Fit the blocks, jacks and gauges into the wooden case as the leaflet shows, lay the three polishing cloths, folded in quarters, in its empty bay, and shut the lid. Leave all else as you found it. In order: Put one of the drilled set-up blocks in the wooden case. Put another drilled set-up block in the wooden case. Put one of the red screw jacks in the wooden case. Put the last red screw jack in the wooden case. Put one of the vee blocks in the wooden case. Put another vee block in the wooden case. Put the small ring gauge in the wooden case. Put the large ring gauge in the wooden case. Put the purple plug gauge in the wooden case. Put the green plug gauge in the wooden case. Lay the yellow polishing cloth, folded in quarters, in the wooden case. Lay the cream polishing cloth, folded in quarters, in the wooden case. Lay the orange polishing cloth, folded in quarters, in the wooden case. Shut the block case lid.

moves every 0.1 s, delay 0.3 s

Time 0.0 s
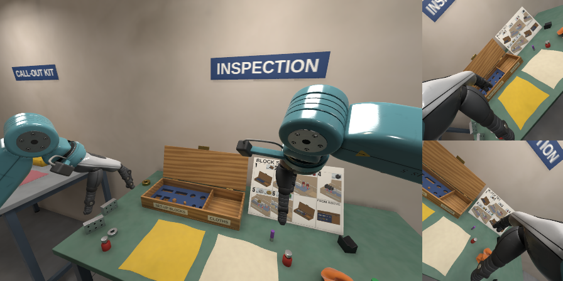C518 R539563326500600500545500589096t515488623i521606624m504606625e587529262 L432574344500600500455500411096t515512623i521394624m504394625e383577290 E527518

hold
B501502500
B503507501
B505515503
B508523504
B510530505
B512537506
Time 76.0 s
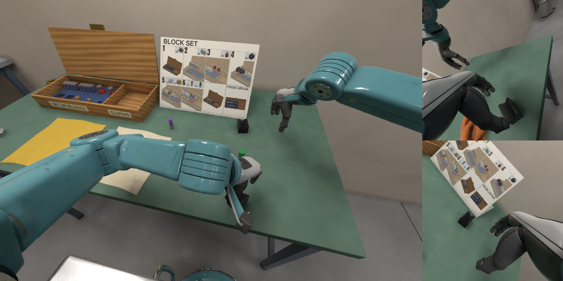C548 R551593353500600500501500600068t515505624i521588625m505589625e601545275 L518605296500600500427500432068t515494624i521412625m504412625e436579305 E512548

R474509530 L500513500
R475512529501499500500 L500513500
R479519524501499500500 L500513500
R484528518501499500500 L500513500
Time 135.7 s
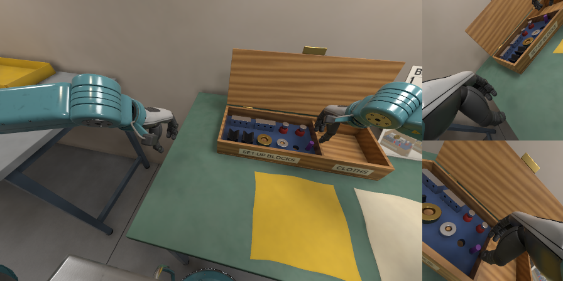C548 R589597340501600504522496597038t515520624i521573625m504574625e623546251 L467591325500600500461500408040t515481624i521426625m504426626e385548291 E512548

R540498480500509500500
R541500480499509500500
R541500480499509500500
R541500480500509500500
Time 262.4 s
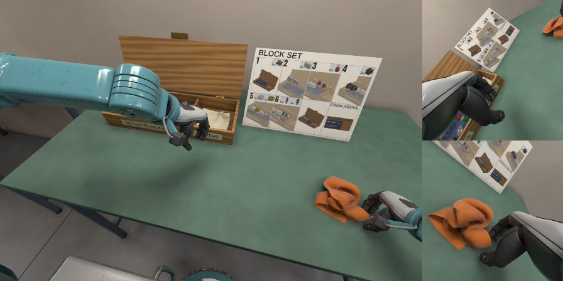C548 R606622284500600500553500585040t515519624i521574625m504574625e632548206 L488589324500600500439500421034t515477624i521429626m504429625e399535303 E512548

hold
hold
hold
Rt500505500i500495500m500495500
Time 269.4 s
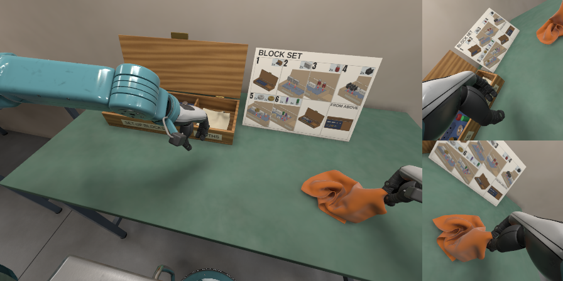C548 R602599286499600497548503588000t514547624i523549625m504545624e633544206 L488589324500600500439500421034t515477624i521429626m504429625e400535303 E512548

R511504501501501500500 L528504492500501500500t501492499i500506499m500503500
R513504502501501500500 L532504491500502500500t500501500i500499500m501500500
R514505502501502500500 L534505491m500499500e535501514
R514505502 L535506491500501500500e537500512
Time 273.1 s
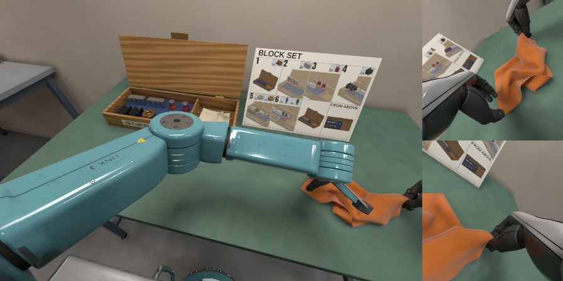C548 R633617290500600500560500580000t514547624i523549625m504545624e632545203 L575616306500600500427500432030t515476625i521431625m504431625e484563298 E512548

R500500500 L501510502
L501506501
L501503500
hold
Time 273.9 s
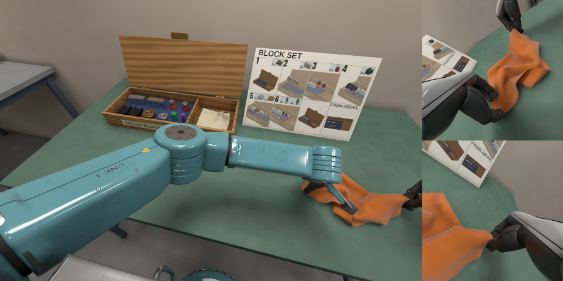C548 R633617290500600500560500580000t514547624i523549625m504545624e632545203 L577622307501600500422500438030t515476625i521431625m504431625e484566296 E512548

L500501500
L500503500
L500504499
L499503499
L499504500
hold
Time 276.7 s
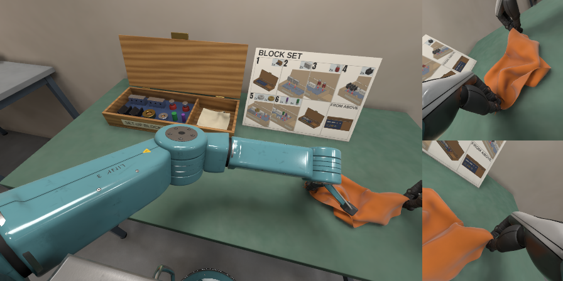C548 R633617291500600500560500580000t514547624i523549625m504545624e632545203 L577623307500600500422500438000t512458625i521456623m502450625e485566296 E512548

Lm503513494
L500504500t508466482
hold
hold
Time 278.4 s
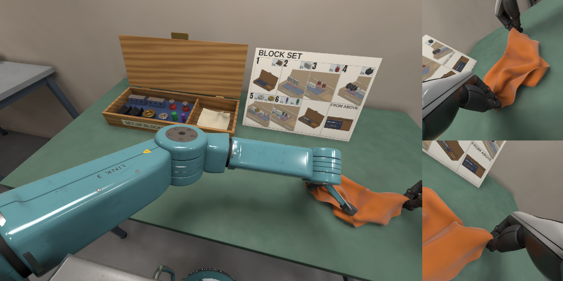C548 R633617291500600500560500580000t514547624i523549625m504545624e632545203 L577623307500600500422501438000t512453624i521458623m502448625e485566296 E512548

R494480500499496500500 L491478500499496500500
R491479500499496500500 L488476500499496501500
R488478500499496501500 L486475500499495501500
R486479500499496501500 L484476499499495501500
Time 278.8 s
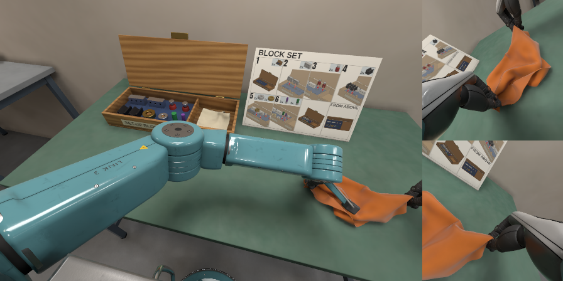C548 R632612291500600500559500581000t514547624i523549625m504545624e632543201 L575618307500600500424501435000t512451623i521457623m502447626e482564298 E512548

R485480499499496501500 L483477499499494501500e490487510
R484481499499497501500 L482478499499494502500
R484481500498496501500 L481479498499494502500
R483482500498496501500 L481479498499495501500e489484509
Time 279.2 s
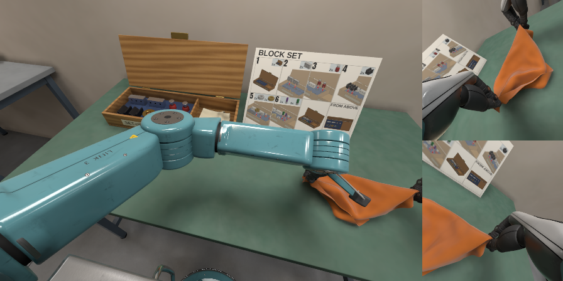C548 R627603290499600499553502584000t513547624i523549625m504545624e632542200 L568608307500600499429499430000t512451623i521457623m502447626e478560303 E512548

R483481500499496501500 L481479498499495501500e489477510
R483481499499496501500 L481479498499494502500e490473509
R483482500498496501500 L480480498498494502500e490474507
R482482500498496501500 L480479499498494502500e488477506
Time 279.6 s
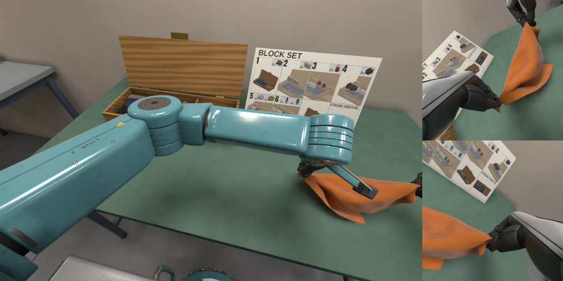C548 R620595290498600497549504587000t513547624i523549625m504545624e632542200 L560598306499600498435497424000t512451623i521457623m502447626e473553307 E512548

R481483500498496501500 L479480499498495501500e487478506
R480485500498496501500 L478482498498495501500e485477506
R479487501498496501500 L477484499498495502500e485482505
R478488501498496501500 L476485499498495502500e485487504
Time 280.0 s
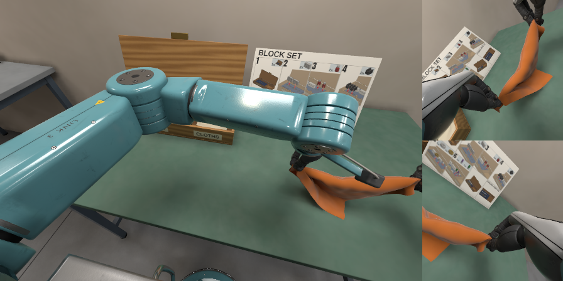C548 R612587290497600494543506590000t513547624i523549625m504545624e632542204 L552589305497600495442494419000t512451623i521457623m502447626e468543310 E512548

R477490500498496501500 L475487500498496502500
R476491501498496501500 L474489500498497502500
R476491501497496501500 L473491500498497502500
R477491501497496501500e500497521 L473491500498497502500
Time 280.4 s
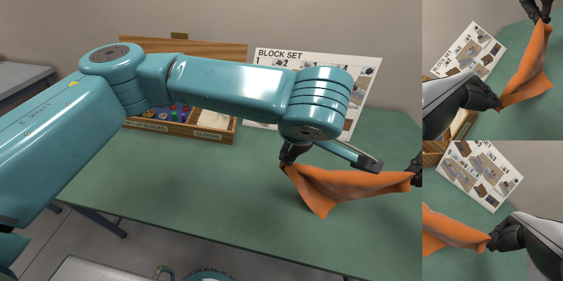C548 R603581290496600492538509592000t513547624i523549625m504545624e633542210 L542583304496600492448491415000t512451623i521457623m502447626e460536312 E512548

R480493501498497501500e499496518 L477492501498497501500
R484495501499498500500e499496515 L483494500498498501500
R490497500499498500500e499499510 L489496500
R494498500 L493497500499499501500
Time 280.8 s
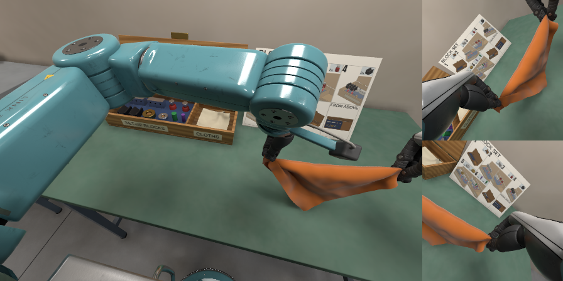C548 R593577290496599488532513594000t513547624i523549625m503545624e633541218 L530579304494599489452488413000t512451623i521457623m502447626e452535314 E512548

R497499500
L499500500
hold
hold
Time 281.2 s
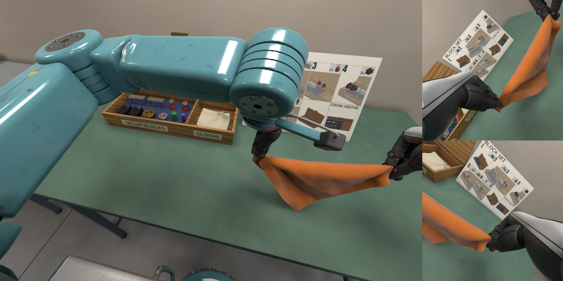C548 R589576290496599487530514594000t513548624i523549625m503545624e633541221 L526577304494599488454486412000t512451623i521457623m502447626e449534314 E512548

hold
hold
hold
hold
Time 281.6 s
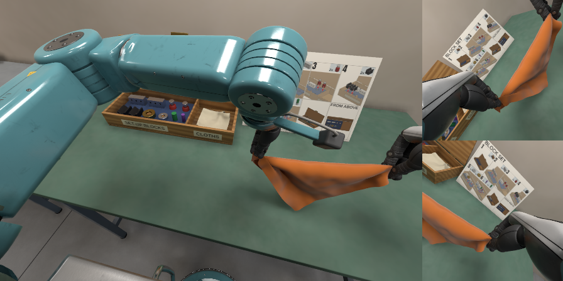C548 R589576290496599487530514594000t513548624i523549625m503545624e633541221 L526577304494599487454486412000t512451623i521457623m502447626e449534314 E512548

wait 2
R501501502 L501501502
R502502505500501500500 L501502505
R502504509 L502503509
R503506513500502500500 L503504512501500500500
R505509516501503500500 L504506515
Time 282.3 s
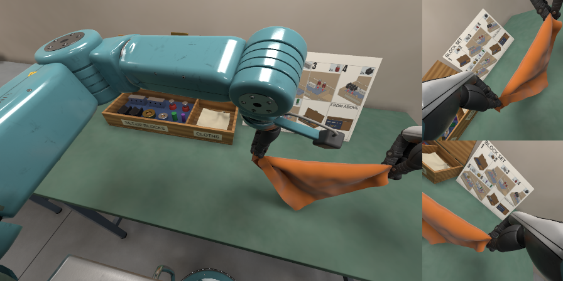C548 R589576291496599487531514594000t513548624i523549625m503545624e633541221 L526577305494599487454486412000t512451623i521457623m502447626e449535314 E512548

R506511517501503499500 L504508516501501499500
R505513517501502499500 L504510517502501499500
R504515516501502500500 L504512517502501499500
R505516516502503500500 L504514515501501499500
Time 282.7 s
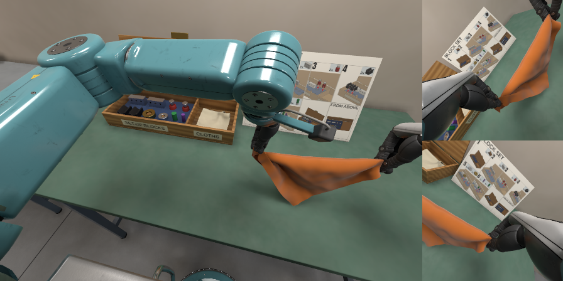C548 R591580298496599488534513593000t513548624i523549625m503545624e632542226 L528580311494599488454487412000t512451623i521457623m502447626e448536314 E512548

R505517515502503499500 L503514514501501499500
R505517514501502499500 L503514514501502499500
R505517513501502500500 L503515514501502499500
R505518513502502499500 L503516514
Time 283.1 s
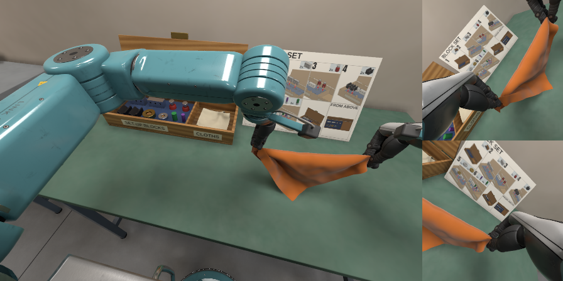C548 R593587304496599490538511592000t513547624i523549625m503545624e631545229 L529585318495599490452489413000t512451623i521457623m502447626e447540315 E512548

R504519512502503499500 L503516513501501500500
R504518511502503499500 L503516512502502499500e499506500
R504519511502503499500 L503517511
R504520510502503499500 L502517511502501499500
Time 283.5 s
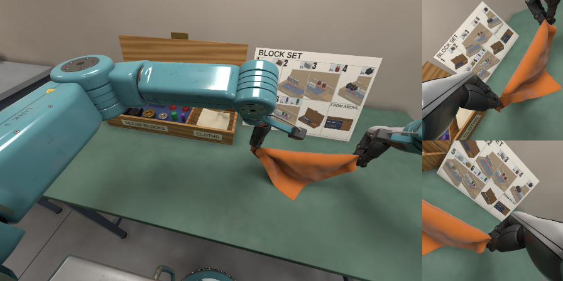C548 R595594310496600491541509591000t513547624i523549625m503545624e631548232 L531592324495600491450490414000t512451623i521457623m502447626e447544315 E512548

R504521509503503499500 L502518510
R504520508503503499500 L503518510501501499500
R503521507502503499500 L503519509501502499500
R503521507502503499500e498505505 L503518508502502499500
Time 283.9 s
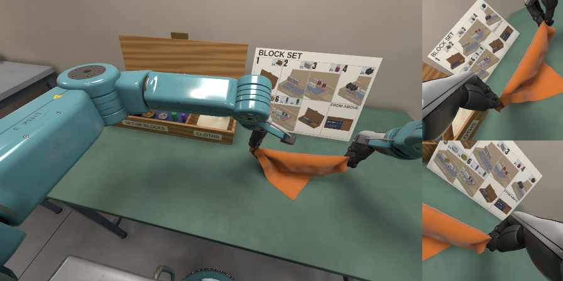C548 R597603314497600494545506589000t513547624i523549625m503545624e630551234 L532599328496600494449493415000t512451623i521457623m502447626e447548314 E512548

R504520508503503499500 L502518508502501499500
R503517507503502499500 L502515507
R502514504502502499500 L501512506501500499500
R501509503 L501508504
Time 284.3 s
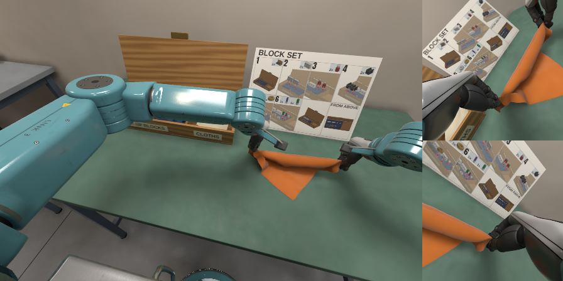C548 R599611318499600498549503587000t513547624i523549625m503545624e629554236 L533607332497600496447495416000t512451623i521457623m502447626e448552314 E512548

R501505502 L501505503
R501503501
hold
hold
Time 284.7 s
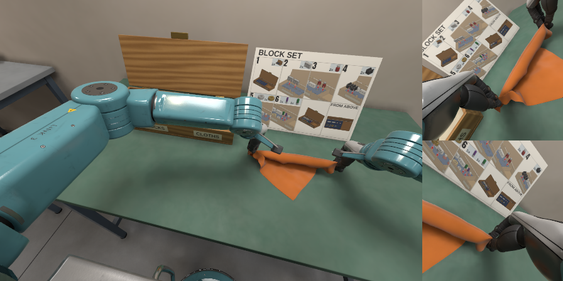C548 R599616319499600500550501586000t513547624i523549625m503545624e628556238 L534611334498600497447496416000t512451623i521457623m502447626e448555314 E512548

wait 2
R500500500500501500500
hold
R500501500t506529485i496479489m502493495
R501503500500500499500t504509495i498494497m501504499
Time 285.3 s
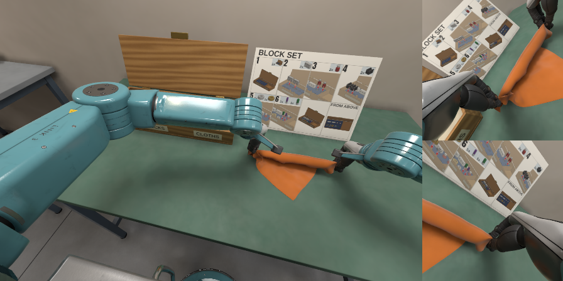C548 R599616319500600500551501586000t513547624i523549625m503545624e628556238 L534611334498600497447496416000t512451623i521457623m502447626e448555314 E512548

R501506500t502486500i500514501m500518502
R501507499t503481501i501517500m500522502
R501506499t503475501i499520499m500518502
R502504500t501482501i498513499m501510500
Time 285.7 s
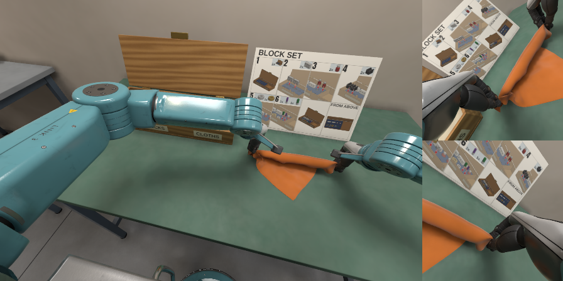C548 R600617319500600500551500586000t513547623i522551625m503550624e628556238 L534611334498600497447496416000t512451623i521457623m502447626e448555314 E512548

R503503500t500492500i499505500
R504502499t499499501
R506499498t499501500
R509496498i500499500
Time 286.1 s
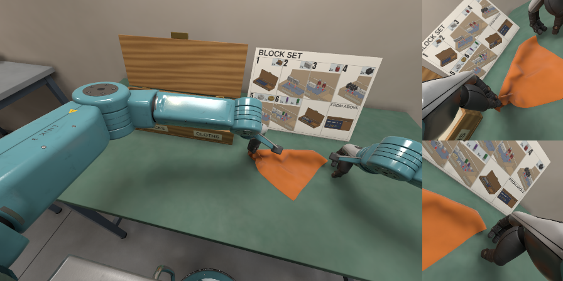C548 R600619319500600500551500586032t516523624i521571625m504569625e628557237 L534611334498600497447496416000t512451623i521457623m502447626e448555314 E512548

R508495499501501500500
R505497499
R501499500500500500500
hold
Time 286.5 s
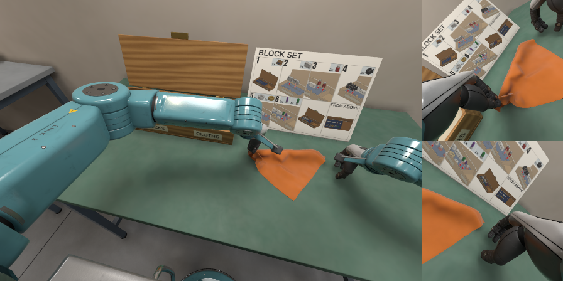C548 R603618319500600500551500586031t515524624i521570625m504569625e629556235 L534611334498600497447496416000t512451623i521457623m502447626e448555314 E512548

hold
R498498498 L499500500500501500500
R495495496500501500500 L499499500501502500500
R491490494500503500500 L498499500501504500500
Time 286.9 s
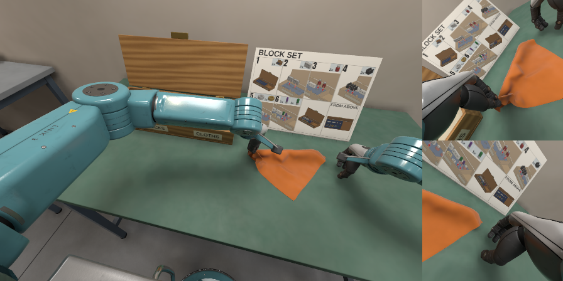C548 R604618318500600500551500586031t515524624i521570625m504569625e629556235 L534611334498600497447496416000t512451623i521457623m502447626e448555314 E512548

R488487491500505500500 L498499500500505500500
R481486489500506500500 L497498501500506500500e493495501
R476487488500506500500 L497497501501506499500
R472491488499506500500 L496498501501507499500
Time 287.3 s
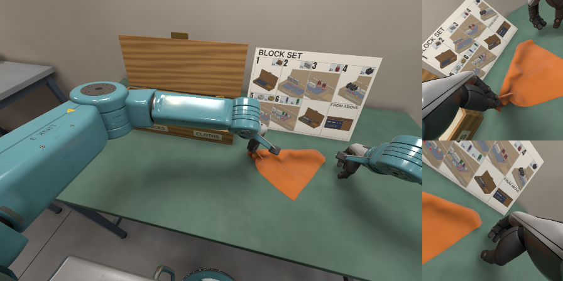C548 R600614316500600500555500584031t515524624i521570625m504569625e629555235 L533611334498600497442497418000t512451623i521457623m502447626e446555314 E512548

R471495488499507500500 L496498501500507499500
R470497489500507500500 L496498501500507500500
R470499489500506500500 L496497501501507500500
R469502489499506500500 L496498500501507499500
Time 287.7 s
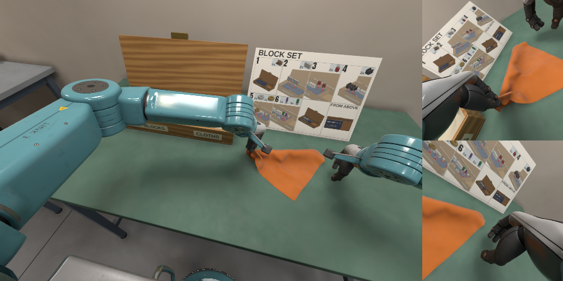C548 R589610311500600500562500578031t515524624i521570625m504569625e627556241 L532610335499600498435498424000t512451623i521457623m502447626e443553314 E512548

R469504490499506500500 L497498500500507499500
R469507492499505500500e483507526 L497498501500507499500
R471509493500505501500e481501527 L497497501501507500500
R475509494500505500500e484498524 L497498500500506500500
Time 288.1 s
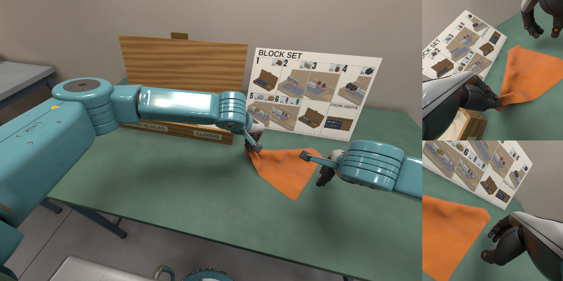C548 R576611306500600500569500572031t515524624i521570625m504569625e621561250 L530609335499600499427499432000t512451623i521457623m502447627e439553314 E512548

R481509496500504500500e486497520 L497499501500504500500
R487507498e490496514 L498499501500503499500
R493504499e494496508
R497501499 L500500500500501500500
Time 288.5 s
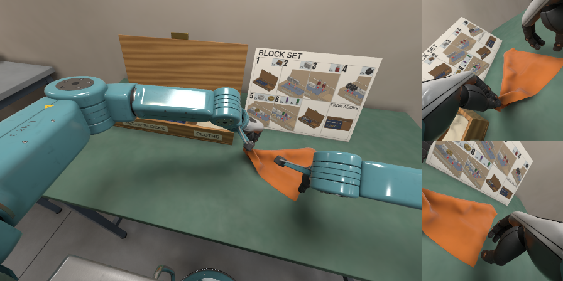C548 R566615304500600500574500567031t515524624i521570625m504569625e614561260 L529608335500600500422500438000t512451623i521457623m502447627e437552314 E512548

R499500500
hold
hold
R500501500
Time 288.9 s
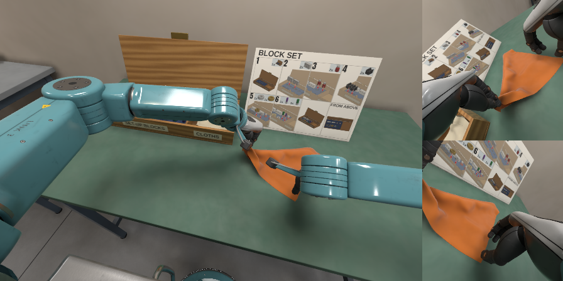C548 R564616304500600500574500567031t515524624i521570625m504569625e613560262 L529608335500600500420500440000t512451623i521457623m502447627e436552314 E512548

R500503500500499500500e500495502
R499506500500498500500e501493502
R499507499500497500500e500495501
R499509499500496500500
R499511499499496500500
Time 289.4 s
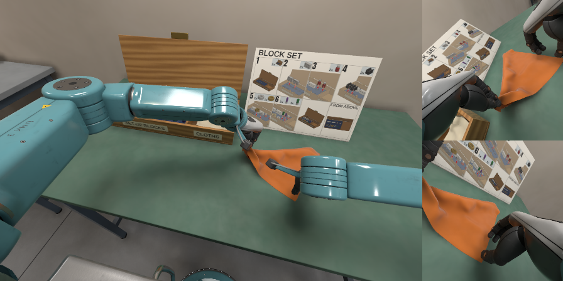C548 R563617304500600500573500568031t515524624i521570625m504569625e613558263 L529608335500600500420500440000t512451623i521457623m502447627e436552314 E512548

R499510499499496500500
R499507500500497500500
R499505500
R499503500500499500500
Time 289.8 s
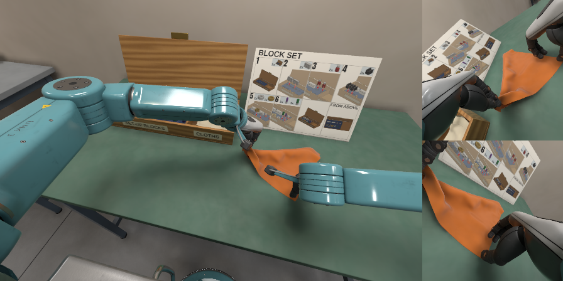C548 R563621303500600499569500572031t515524624i521570625m504569625e613559262 L529608335500600500420500440000t512451623i521457623m502447627e436552314 E512548

hold
hold
hold
R500501500
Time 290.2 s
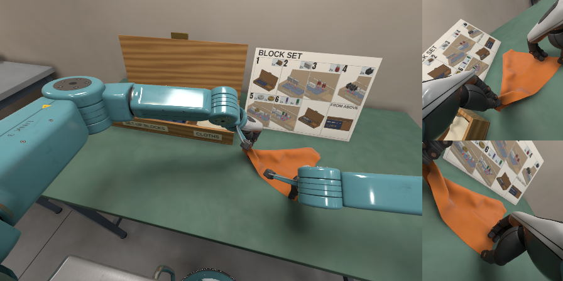C548 R563622303500600499568500573031t515524624i521570625m504569625e613559262 L529608335500600500420500440000t512451623i521457623m502447627e436552314 E512548

R500502500
R500503500
R500503500
R500504500
hold
L500500500
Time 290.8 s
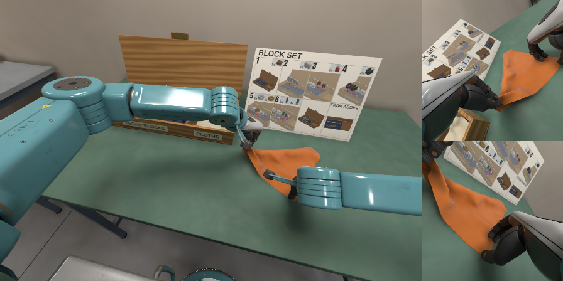C548 R563623303500600500568500573030t515524624i521569625m504569625e613560262 L529608335500600500420500440000t512451623i521457623m502447627e436552314 E512548

Ri500500501
Rt501501500
R500504499
hold
Rt500505500i500495500m500495500
R500503499
Ri500494500m500495500
Rt500504500i500494500m500495500
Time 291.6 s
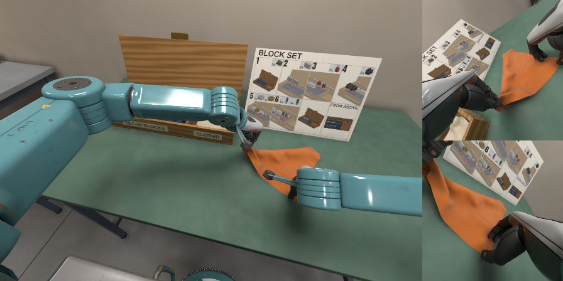C548 R563623304501600500568499573029t515525624i521568625m504569625e613560262 L529608335500600500420500440000t512451623i521457623m502447627e436552314 E512548

Rt500504500i500495500m500495500
Rt500504500i500494500m500495500
Rt500504500i500494500m500495500
Rt500504500i500494500m500495500
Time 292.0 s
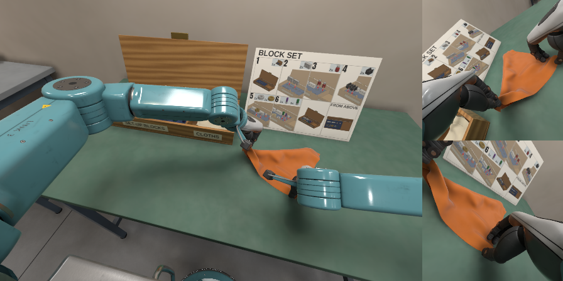C548 R563623304500600500568499573017t515530624i521562626m504562625e613560262 L529608335500600500420500440000t512451623i521457623m502447627e436552314 E512548

Rt500504500i500494500m500495500
Rt500505500i500494500m500495500
Rt500505500i500494499m500495500
Rt500505500i500494499m500495500
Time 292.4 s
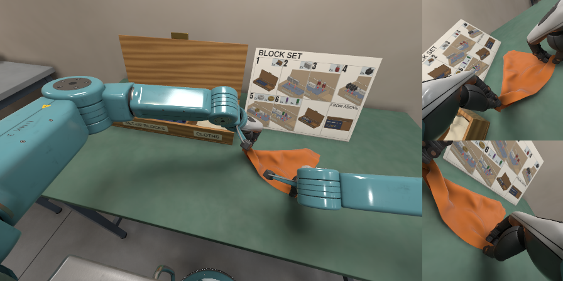C548 R563623304500600500568500573005t516535624i521554626m504556625e613560262 L529608335500600500420500440000t512451623i521457623m502447627e436552314 E512548

Rm500495500
Rt500509497i499492497m500497498
Rt502524491i498484493m501493496
Rt504536483i497476488m501490494
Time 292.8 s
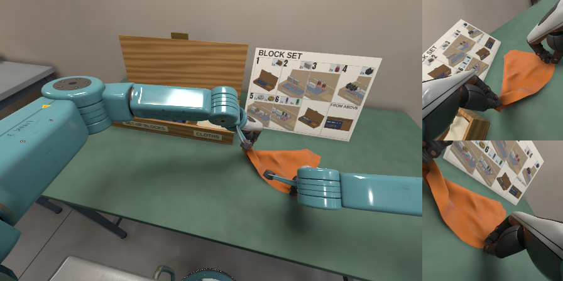C548 R563623304500600500568500573000t516537625i521551626m504550626e613560262 L529608335500600500420500440000t512451623i521457623m502447627e436552314 E512548

Rt504539480i497474486m501489494
Rm501490494
R501503499
hold
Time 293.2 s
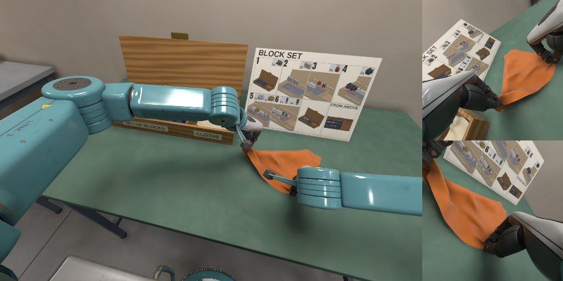C548 R563623304500600500568500573000t515538625i520549625m504546624e613560262 L529608335500600500420500440000t512451623i521457623m502447627e436552314 E512548

Rt504537480
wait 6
R500504500
hold
R500503499
hold
hold
hold
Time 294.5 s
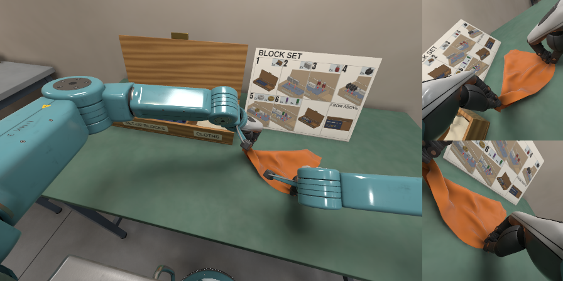C548 R563623303500600500568500573000t516539625i522549625m505546624e613560262 L529608335500600500420500440000t512451623i521457623m502447627e436552314 E512548

R500500500 L499499500500499500500
R500496499 L499497500500498500500
R500490499500499501500 L498494499500496501500
R500484499 L497491499500494501500
R500479499500499500500 L496489498499493501500
R500477499499499500500 L495487498499492501500
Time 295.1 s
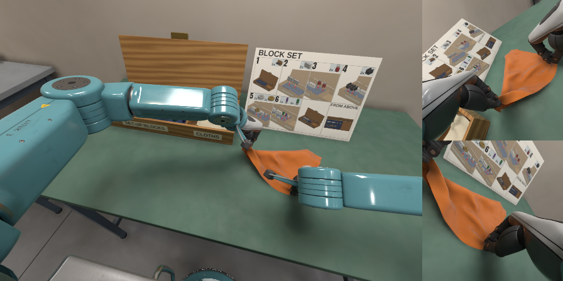C548 R563621303500600499568501574000t517539625i522549625m505546624e614559262 L528607335500600500422500437000t512451623i521457623m502447627e436552314 E512548

R500475499499498501500 L493485497499492501500
R500475498499498501500 L492484496499492501500
R499474498499498501500 L490482494498492502500e497486501
R498475498498498501500 L489481493498492502500e496484500
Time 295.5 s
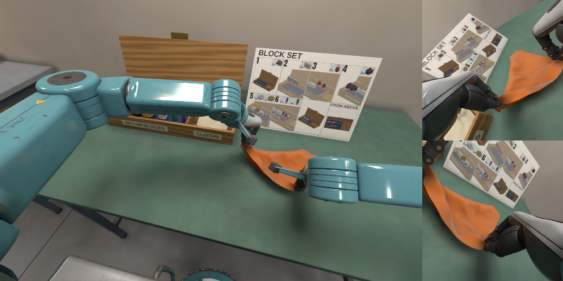C548 R563612302499600499566502575000t517539625i522549625m505546624e615554261 L526601334498600499430498429000t512451623i521457623m502447627e436549315 E512548

R497475498498497501500 L487481491498493502500
R495475498498497501500e502480501 L487480490498493502500
R494476497498496501500e500477502 L486481489497494502500
R492476498498495502500e500479501 L486481490497495502500
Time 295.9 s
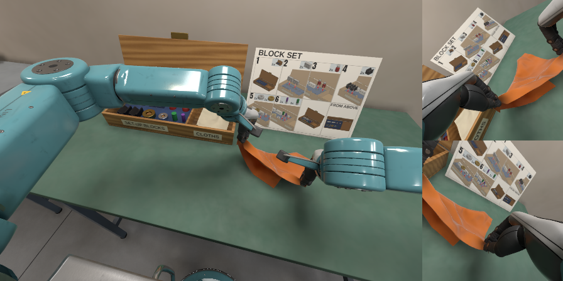C548 R562601302497600497564504577000t517539625i522549625m505546624e616548261 L521594331497600496439495421000t512450623i521457623m502447627e434543315 E512548

R491476497497494502500 L486480490498495502500
R491477496497494502500 L486480489498494502500
R490477497497494502500 L486480489497494502500
R490478497497493502500 L487481490497495502500
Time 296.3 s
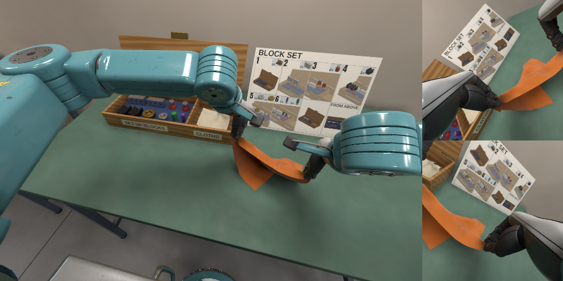C548 R559590300495600494558508581000t517539625i522549625m505546624e616539261 L515585326495600492446491417000t512450623i521457623m502447627e430538314 E512548

R490478497497493501500 L487481490497495502500
R490477497497493501500e496481500 L486482489497494502500e492484497
R489477497497493502500e496476499 L485482488497494501500e492486496
R489478497497493502500e497479500 L486482488497494501500e494487496
